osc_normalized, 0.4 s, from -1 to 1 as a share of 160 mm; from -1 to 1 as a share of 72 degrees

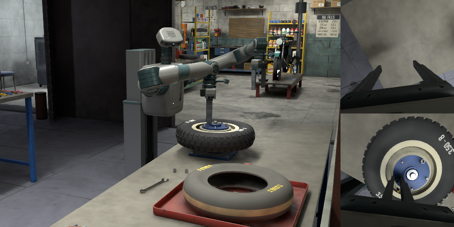R 440 -330 913, 0 0 -100, 42 -91 0, 20. L 554 259 1015, 0 -1 -100, -24 -97 1, 114. Base. Camera 1076 -2225 1354, -40 89 -20, 91 41 0

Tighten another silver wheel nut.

[0.003, -0.002, 0.000, 0.000, 0.001, -0.220, 1.00, 0.000, 0.000, 0.000, 0.000, 0.000, 0.000, -0.78, 0.000, 0.000, 0.000]
